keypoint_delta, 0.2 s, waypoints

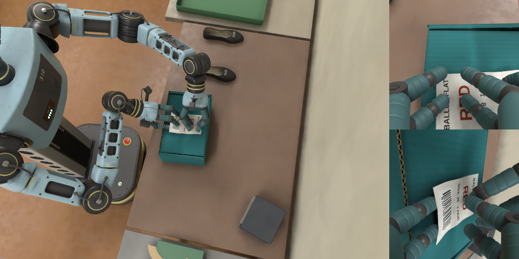R -121 1027 406, 76 64 -5, 64 -76 -3, 28, tips 18 -24 130, 19 19 131, -19 19 131, -19 -25 130. L -46 1029 386, -7 77 -64, -99 2 13, 14, tips 19 15 131, 19 -15 131, -19 -13 131, -19 16 131. Base. Camera 1158, -4 94 34, 100 4 0

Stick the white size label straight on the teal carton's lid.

R500491491486508520483524528t500505500i500494499m500493499r500509499 L500505500496501501505501500t500500500i500500500m500498501r500501501 B500500500
